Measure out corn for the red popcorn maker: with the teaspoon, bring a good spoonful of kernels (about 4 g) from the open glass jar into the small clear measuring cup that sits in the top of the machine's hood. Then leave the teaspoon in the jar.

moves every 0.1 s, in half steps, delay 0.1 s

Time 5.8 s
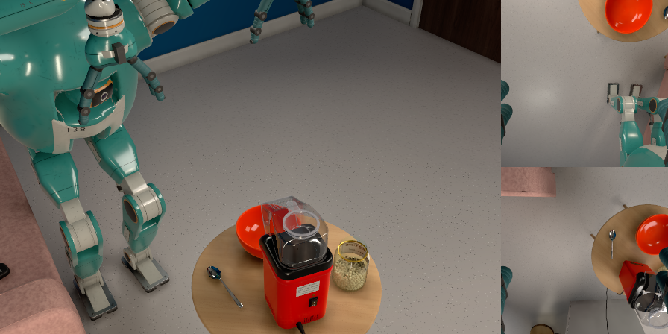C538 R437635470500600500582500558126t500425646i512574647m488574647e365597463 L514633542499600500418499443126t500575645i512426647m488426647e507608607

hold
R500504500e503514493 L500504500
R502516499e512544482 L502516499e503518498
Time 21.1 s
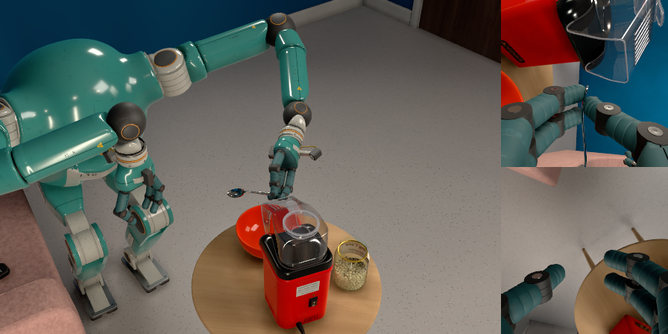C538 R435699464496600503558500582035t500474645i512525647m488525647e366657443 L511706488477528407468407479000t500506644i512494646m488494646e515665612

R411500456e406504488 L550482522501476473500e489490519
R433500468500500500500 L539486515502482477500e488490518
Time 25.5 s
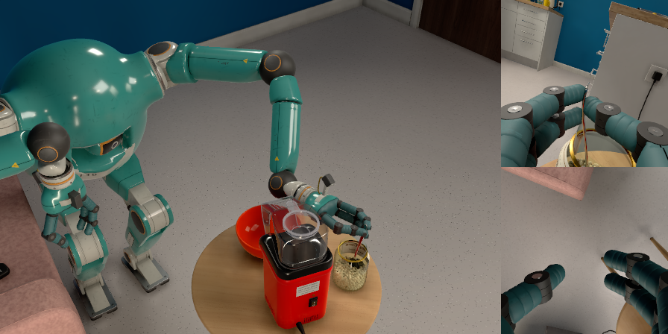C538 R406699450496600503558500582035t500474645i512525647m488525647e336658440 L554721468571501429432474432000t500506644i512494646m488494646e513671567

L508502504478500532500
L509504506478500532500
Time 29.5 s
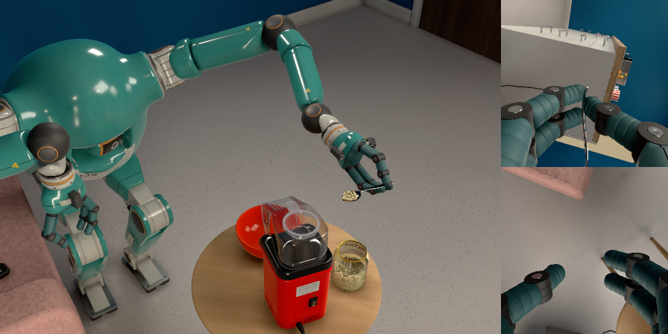C538 R406699450496600503558500582035t500474645i512525647m488525647e336658440 L563689473553517417520402492000t500506644i512494646m488494645e514658592

L467460464500510500500
L461474459500510500500
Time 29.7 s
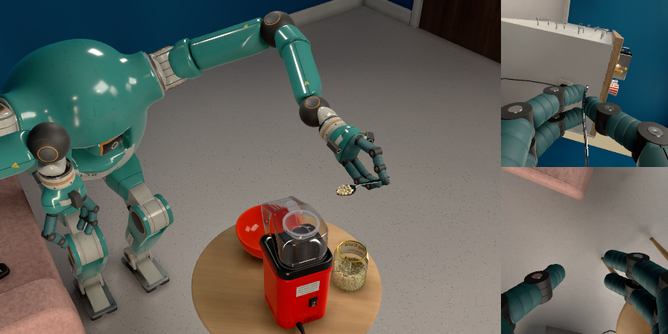C538 R406699450496600503558500582035t500474645i512525647m488525647e336658440 L560684469550518415520402492000t500506644i512494646m488494645e514655590

L455486453499512498500
L455498450499512498500
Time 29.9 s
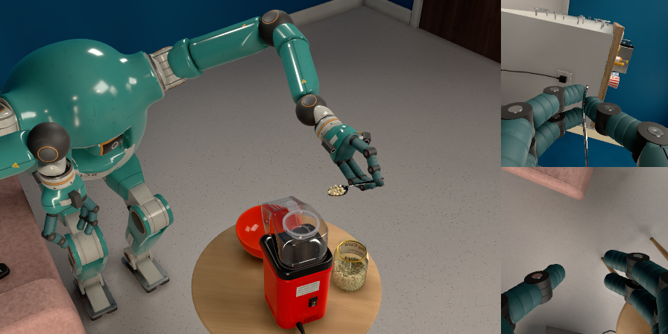C538 R406699450496600503558500582035t500474645i512525647m488525647e336658440 L555681464547517413519402491000t500506644i512494646m488494645e513653588

L458506454500512500500
L463508462500512500500
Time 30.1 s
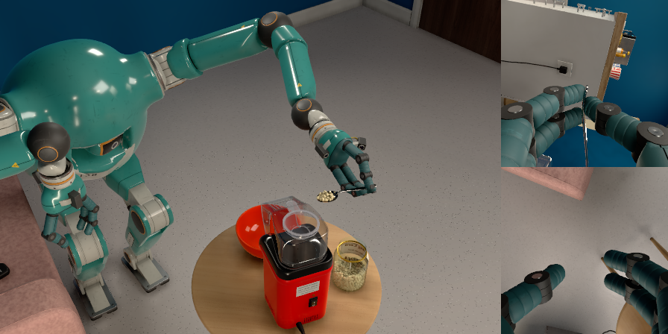C538 R406699450496600503558500582035t500474645i512525647m488525647e336658440 L550682459542517411518402490000t500506644i512494646m488494645e512653584

L470508469500510500500
L480508477500506500500
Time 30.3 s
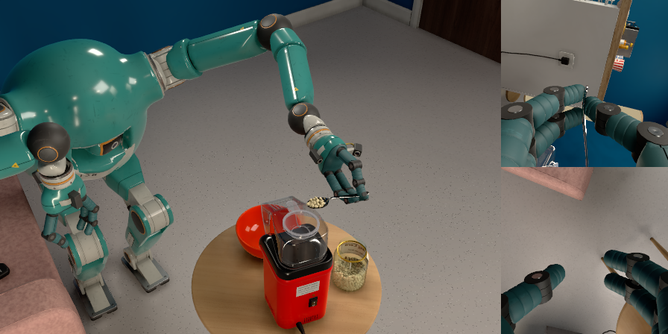C538 R406699450496600503558500582035t500474645i512525647m488525647e336658440 L546683455539517409518402489000t500506644i512494646m488494645e512653581

L486502486
L494502494500502500500i500519490
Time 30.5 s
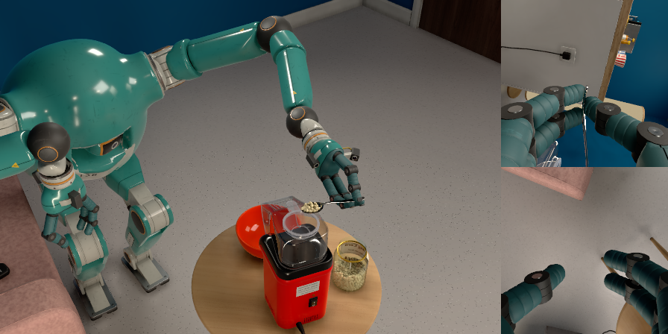C538 R406699450496600503558500582035t500474645i512525647m488525647e336658440 L544683453537517409518402489000t500506644i512494646m488494645e511653579

hold
hold
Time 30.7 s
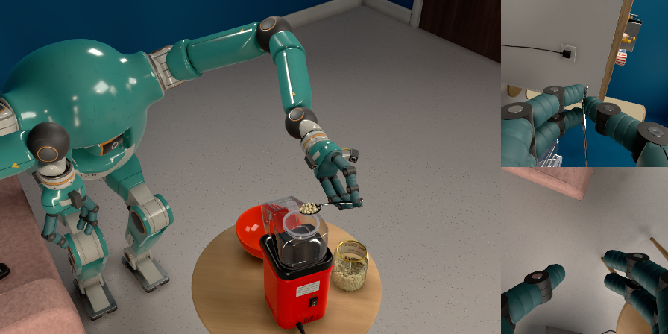C538 R406699450496600503558500582035t500474645i512525647m488525647e336658440 L544684452536517408518402489000t500506644i512494646m488494645e511653578

hold
L499496498502500496500
L499492498503500491500e499498498
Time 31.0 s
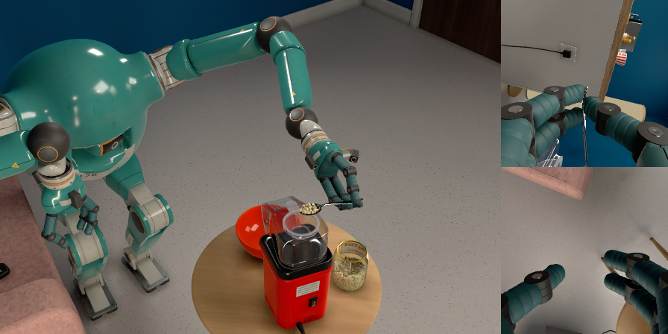C538 R406699450496600503558500582035t500474645i512525647m488525647e336658440 L544684452536517408518402489000t500506644i512494646m488494645e511654578

L498488497507500481500
L496486498510500475500
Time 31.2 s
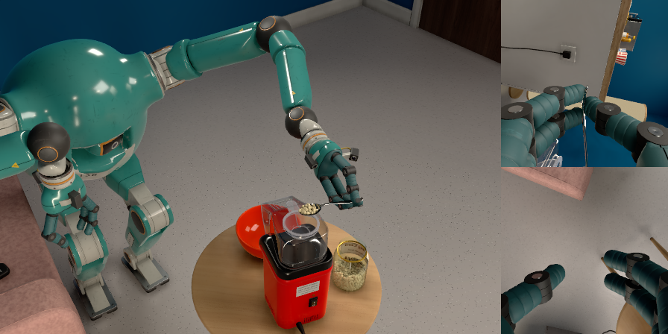C538 R406699450496600503558500582035t500474645i512525647m488525647e336658440 L543683452537517409514402487000t500506644i512494646m488494645e511653578

L494480494512500471500
L495482496512500468500
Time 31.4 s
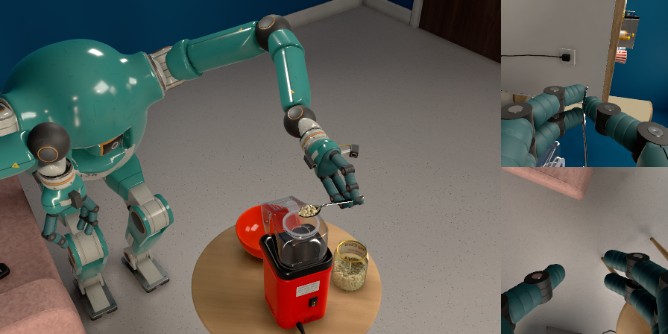C538 R406699450496600503558500582035t500474645i512525647m488525647e336659440 L543681452538517409505401484000t500506644i512494646m488494645e510651577

L495480496512500468500
L494480494512500468500
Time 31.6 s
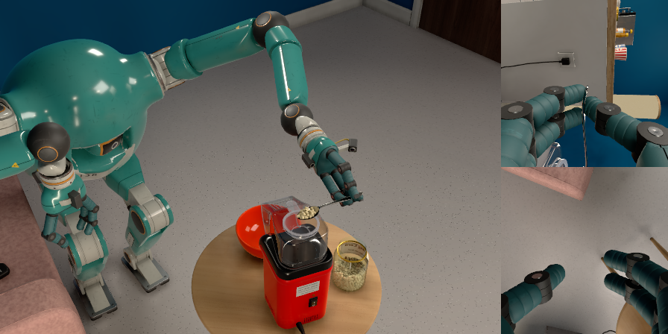C538 R406699450496600503558500582035t500474645i512525647m488525647e336659440 L543679451540516410493402479000t500506644i512494646m488494645e509649576

L491478494512500468500
L489478495512500468500e488484493
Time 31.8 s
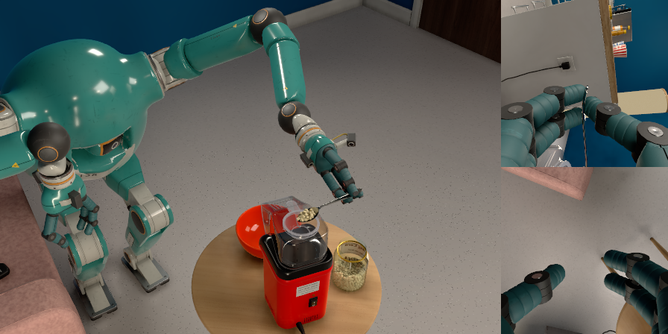C538 R406699450496600503558500582035t500474645i512525647m488525647e336659440 L542677451542515411481405475000t500506644i512494646m488494645e507646575

L488476496511500469500e493490497
L487476494511500469500e492490496
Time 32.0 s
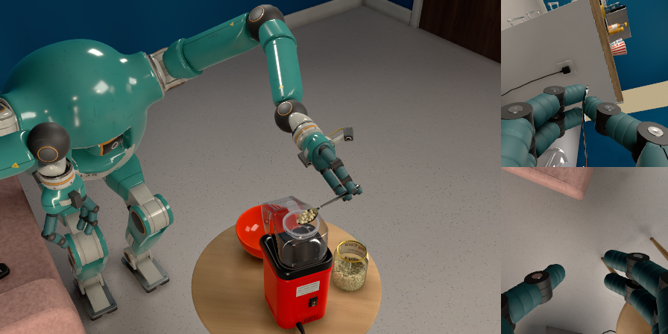C538 R406699450496600503558500582035t500474645i512525647m488525647e336659440 L541674450544514411469409471000t500506644i512494646m488494645e506644574

L484474494512500468500e491488494
L484478494512498468500e492490496
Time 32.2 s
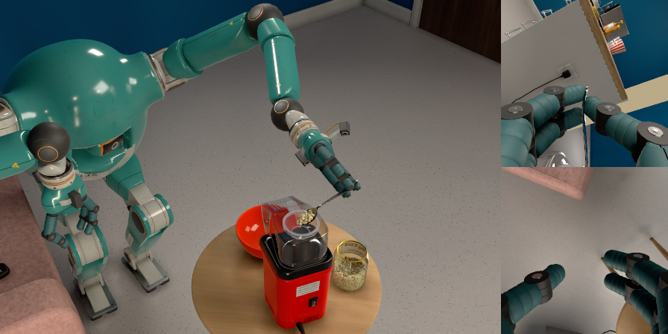C538 R406699450496600503558500582035t500474645i512525647m488525647e336659440 L540672450545512411459415467000t500506644i512494646m488494645e505643574

L481476493512498468500e493490493
L478478493512500468500e493492493
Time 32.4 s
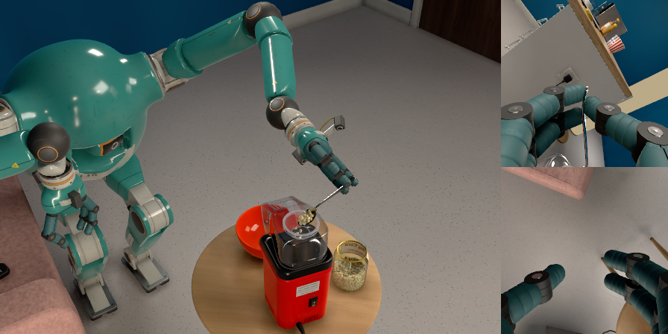C538 R406699450496600503558500582035t500474645i512525647m488525647e336659440 L538669449547511412449422463000t500506644i512494646m488494645e504642573

L476480489512500468500e494496492
L476480489512500468500e498502494
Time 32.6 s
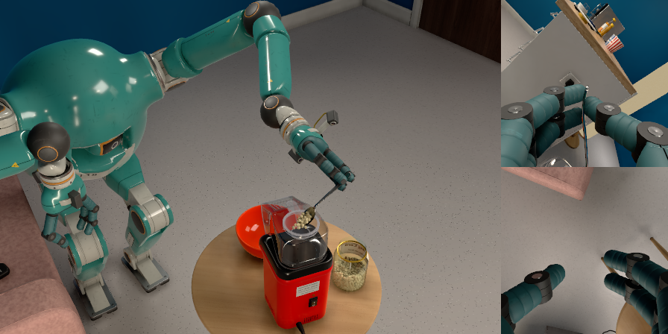C538 R406699450496600503558500582035t500474645i512525647m488525647e336658440 L536667449548509413440431460000t500506644i512494646m488494645e503641572

L475478490512500468500e502506496
L476480492512500471500e504508495
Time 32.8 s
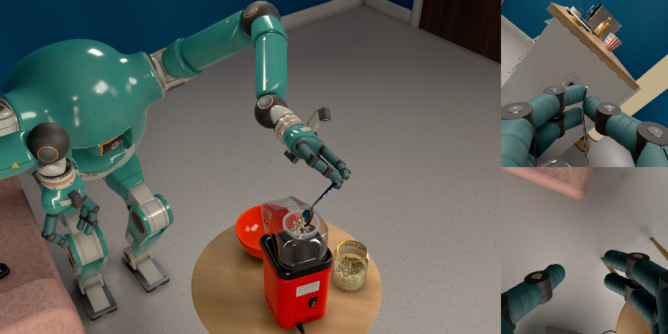C538 R406699450496600503558500582035t500474645i512525647m488525647e336659440 L533664447549507413432441457000t500506644i512494646m488494645e503641571

L481486493509500477500e501504494
L487490494505500482500e502506496
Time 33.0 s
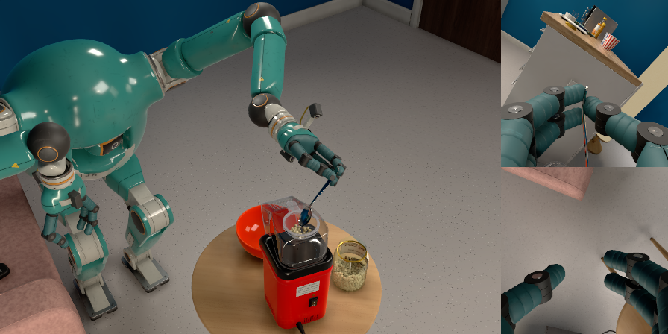C538 R406699450496600503558500582035t500474645i512525647m488525647e336658440 L531662446550506413426451454000t500506644i512494646m488494645e503641571

L491494497502500489500e502504499
L497496499e500500500
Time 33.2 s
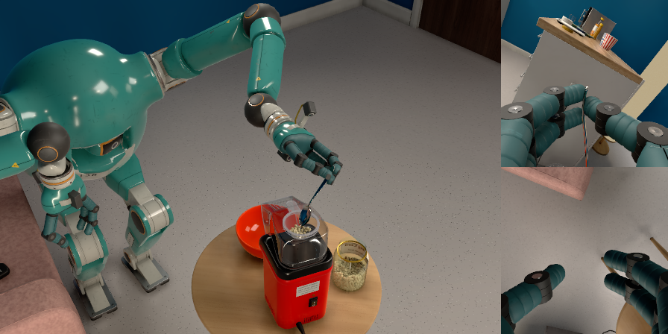C538 R406699450496600503558500582035t500474645i512525647m488525647e336659440 L529661446550504413423457454000t500506644i512494646m488494645e503642570

L500488500502500499500e499496506
L504480502501500497500e499496506
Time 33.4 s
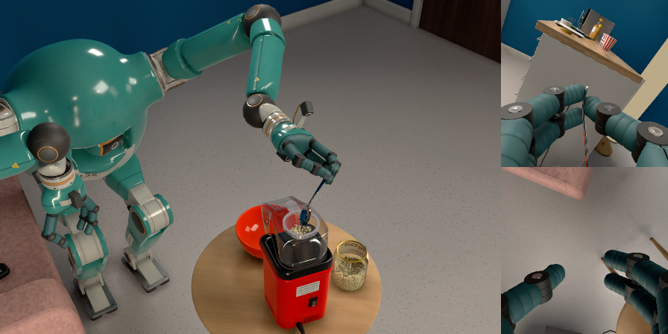C538 R406699450496600503558500582035t500474645i512525647m488525647e336659440 L528661446550503413422459453000t500506644i512494646m488494645e503642570

L512478511502498496500e503500512
L524484522504494495500e510506519
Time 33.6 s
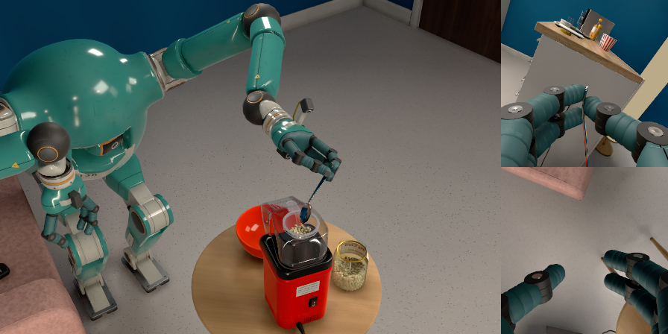C538 R406699450496600503558500582035t500474645i512525647m488525647e336659440 L529658446550503413421460453000t500506644i512494646m488494645e503642571

L538506540501488494500e519516528
L550536553502484496500e522522533
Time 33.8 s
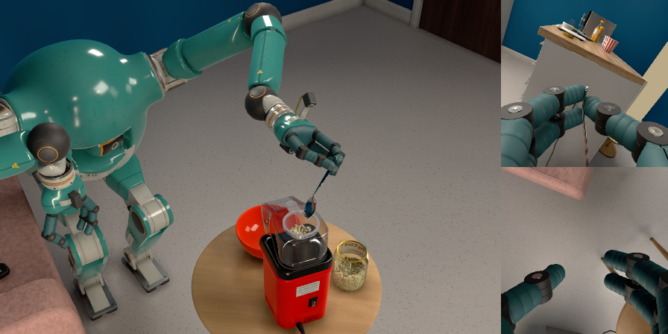C538 R406699450496600503558500582035t500474645i512525647m488525647e336659440 L531657448552504415422462451000t500506644i512494646m488494645e504642573

L558556562502482496500
L559562564502480496500
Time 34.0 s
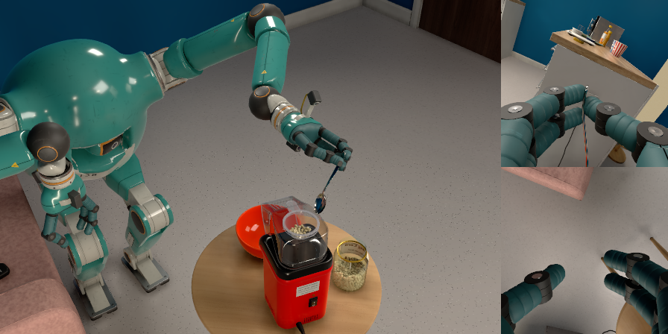C538 R406699450496600503558500582035t500474645i512525647m488525647e336659440 L537660454557503418424463446000t500506644i512494646m488494645e507645576

L554572560501482497500
L550582553501486497500
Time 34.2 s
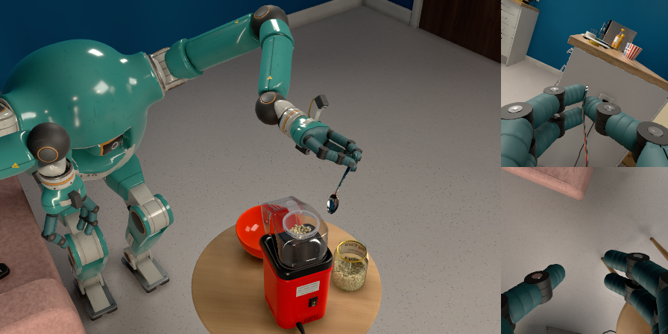C538 R406699450496600503558500582035t500474645i512525647m488525647e336659440 L543666461563503422428465441000t500506644i512494646m488494645e509647580

L541588545502488499500
L532584534502490499500
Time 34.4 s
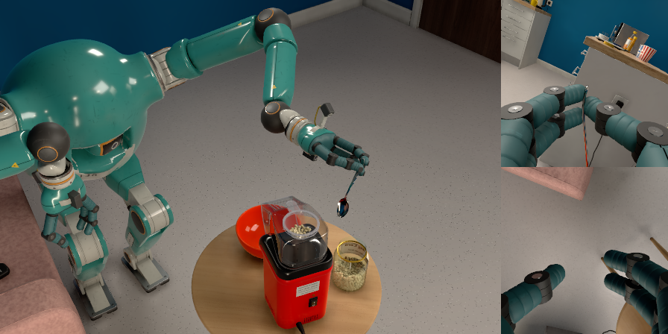C538 R406699450496600503558500582035t500474645i512525647m488525647e336659440 L549675467567502425430466437000t500506644i512494646m488494645e511651583

L520568523502494499500e511526498
L513544513
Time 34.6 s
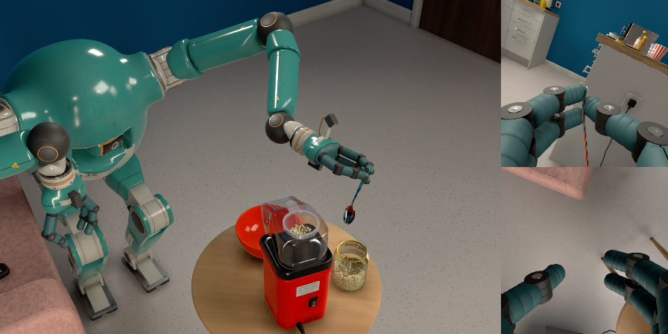C538 R406699450496600503558500582035t500474645i512525647m488525647e336659440 L553685471569502428433466434000t500506644i512494646m488494645e512653583

L507522507500498500500
hold
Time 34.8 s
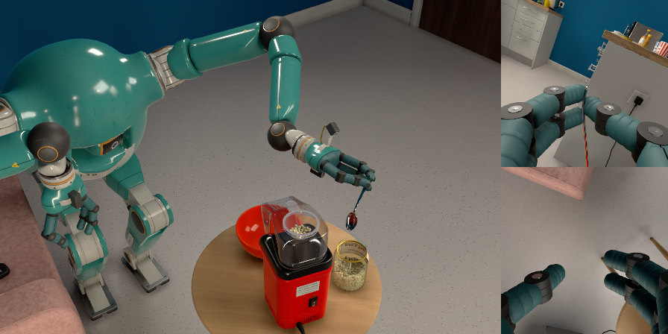C538 R406699450496600503558500582035t500474645i512525647m488525647e336658440 L554690473570502429433467433000t500506644i512494646m488494645e513656583

L500500500
hold
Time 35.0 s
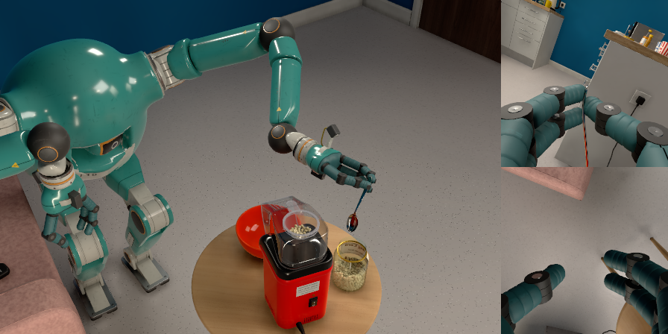C538 R406699450496600503558500582035t500474645i512525647m488525647e336658440 L554691473571502429434467433000t500506644i512494646m488494645e513656582

hold
L501504497502500499500
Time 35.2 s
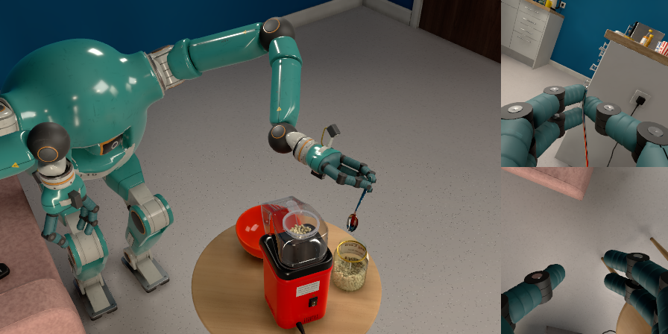C538 R406699450496600503558500582035t500474645i512525647m488525647e336658440 L554691473571502429434467433000t500506644i512494646m488494645e513656582

L502512492i500519489m500517491
L505524485503500498500
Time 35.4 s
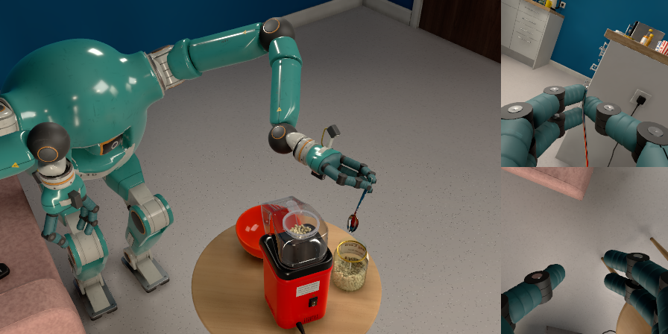C538 R406699450496600503558500582035t500474645i512525647m488525647e336658440 L554691473571502429434467433000t500506644i512494646m488494645e513656582

L508532483504500499500
L505544485504500499500
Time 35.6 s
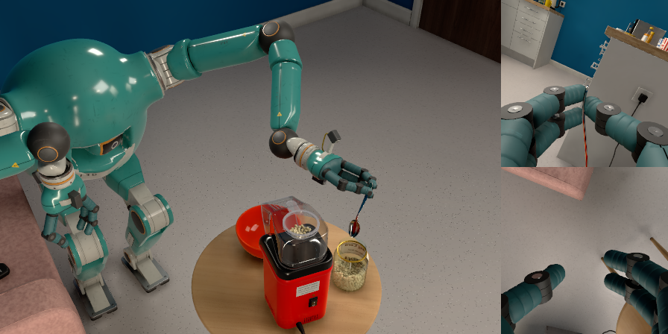C538 R406699450496600503558500582035t500474645i512525647m488525647e336658440 L555694471571503429433469432000t500506644i512494645m488494645e513656580

L502552489503500498500
L500556493
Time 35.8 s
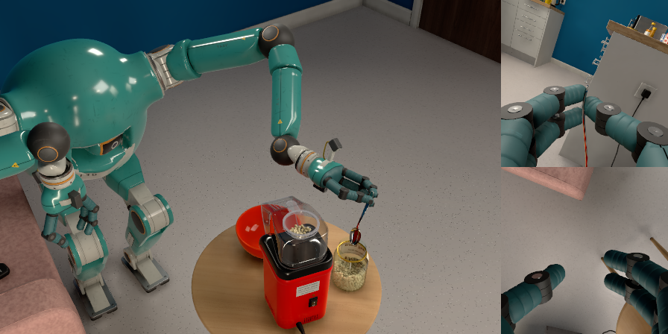C538 R406699450496600503558500582035t500474645i512525647m488525647e336658440 L555699469570504429433470432000t500506644i512494645m488494645e512657576

L498556497502500499500e502526477
L496550498e506530484
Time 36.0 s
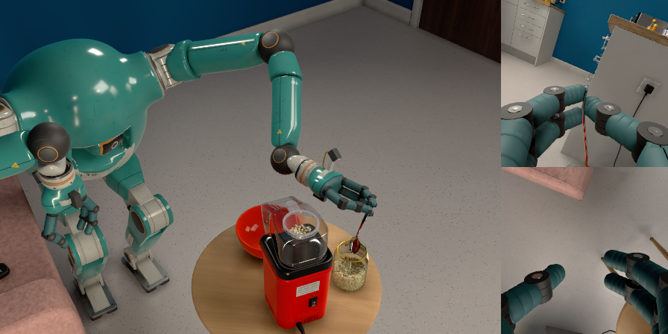C538 R406699450496600503558500582035t500474645i512525647m488525647e336658440 L555706469570504429433470432000t500506644i512494645m488494645e512659573

L499542498e504534492
L500536500498500501500
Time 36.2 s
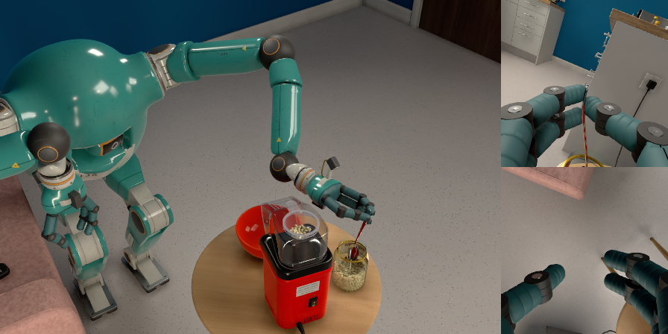C538 R406699450496600503558500582035t500474645i512525647m488525647e336659440 L555711469571504429433471432000t500506644i512494645m488494645e512663571

L500530500498500504500
L500526500498500504500
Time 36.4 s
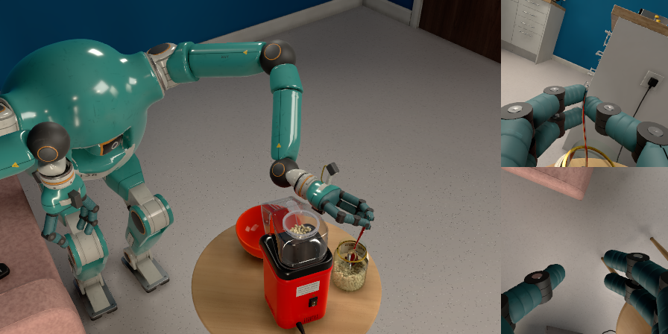C538 R406699450496600503558500582035t500474645i512525647m488525647e336658440 L555715469570504429433470432000t500506644i512494645m488494645e513666570

L500524500498500504500
L500518500
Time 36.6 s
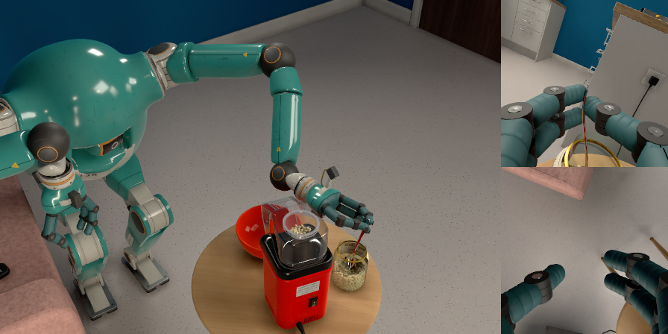C538 R406699450496600503558500582035t500474645i512525647m488525647e336659440 L555717469570504429434468432000t500506644i512494645m488494645e513667569

L500512500498500501500
hold
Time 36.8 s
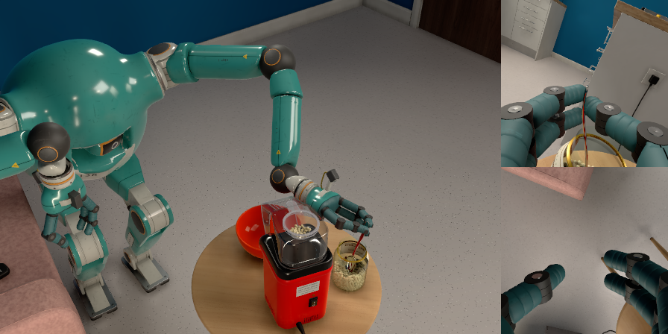C538 R406699450496600503558500582035t500474645i512525647m488525647e336659440 L555719469570505429434467432000t500506644i512494645m488494645e513668568

hold
hold
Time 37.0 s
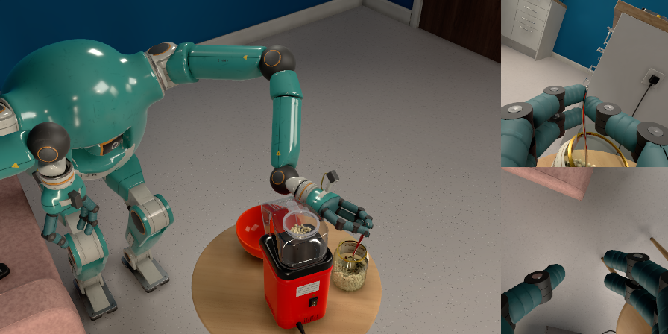C538 R406699450496600503558500582035t500474645i512525647m488525647e336659440 L555720469570504429434467432000t500506644i512494645m488494645e513668568

L500500500
hold
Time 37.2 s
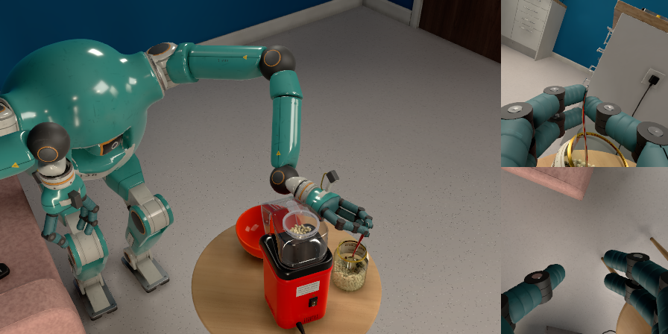C538 R406699450496600503558500582035t500474645i512525647m488525647e336659440 L555720469570504429434467432000t500506644i512494645m488494645e513668568

Lt500483491i500516491m500514493
L500502500t500493497i500507497m500506498
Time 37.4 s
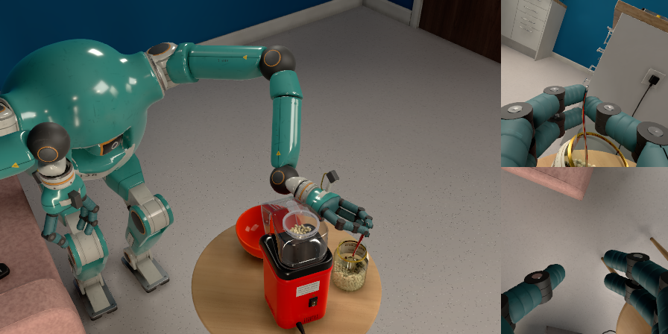C538 R406699450496600503558500582035t500474645i512525647m488525647e336659440 L555720469570504429434467432000t500506644i512494645m488494645e513668568

Lt500501500i500499500m500499500
L500502500t500502500i500498500m500498500
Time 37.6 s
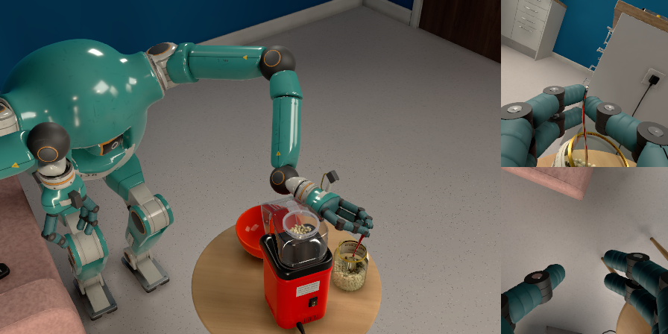C538 R406699450496600503558500582035t500474645i512525647m488525647e336659440 L555720469570504429434467432000t500507645i512493646m488493646e513668568

Lt500503500i500497500m500497500
L497498502t500503500i500497500m500497500
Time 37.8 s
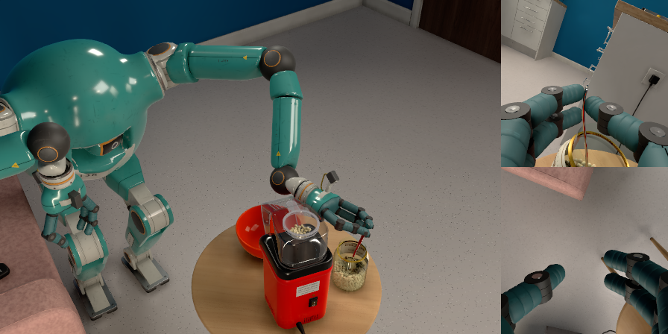C538 R406699450496600503558500582035t500474645i512525647m488525647e336659440 L555720469570504429434467432000t500509645i512492646m488492646e513669568

L493496507t500511500i500490500m500490500
L485490517t500519500i500482500m500482500
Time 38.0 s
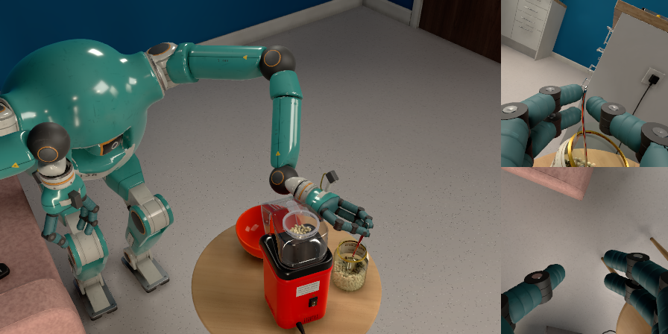C538 R406699450496600503558500582035t500474645i512525647m488525647e336659440 L554720469570504429434467433004t500511645i512490646m488490646e513668568

L477484527t500521501i500479501m500479501
L473474542
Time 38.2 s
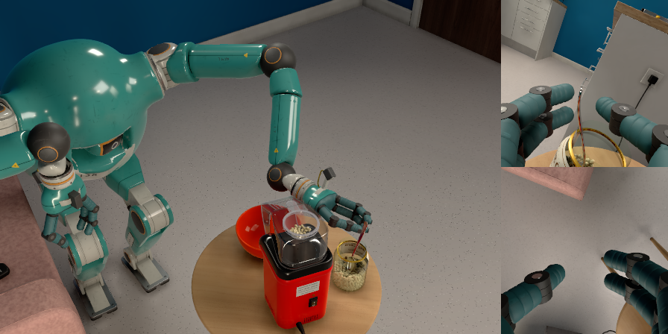C538 R406699450496600503558500582035t500474645i512525647m488525647e336659440 L552718471570504429434467432026t500523645i512479646m488479646e513668570

L471464555t500508500m500491500
L471460565
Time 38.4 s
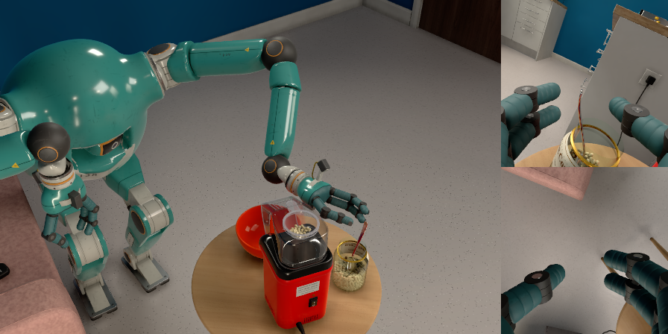C538 R406699450496600503558500582035t500474645i512525647m488525647e336659440 L549715476570504429434467432045t500532646i512469647m488470647e514665574

L472460566e510492587
L476466554
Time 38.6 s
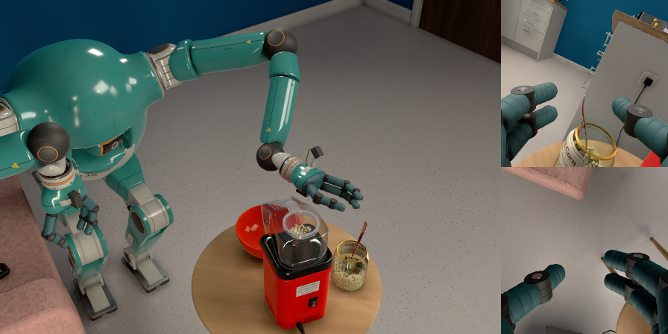C538 R406699450496600503558500582035t500474645i512525647m488525647e336659440 L546711484570505429434467432049t500534645i512468647m488468647e515663582

L484478537
L492488517
